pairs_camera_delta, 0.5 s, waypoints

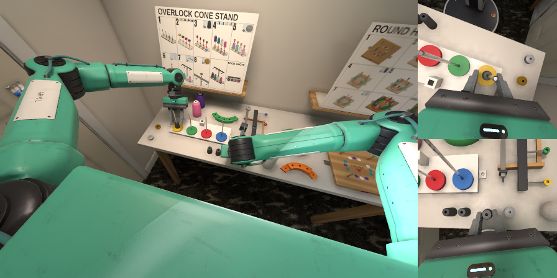R 105 65 620, 4 15 99, 99 8 -6, 24. L -165 -91 714, -5 90 44, -100 -8 5, 42. Base. Camera 588, 0 -58 -81

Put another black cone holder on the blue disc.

R: position x=-21 y=-109 z=-55 rotation rx=+0.0 ry=+0.1 rz=+0.0 grip=-24 | L: position x=+1 y=-72 z=-74 rotation rx=+0.0 ry=+0.0 rz=-0.2 | base forward=+0 left=+0 turn_left=+0.0
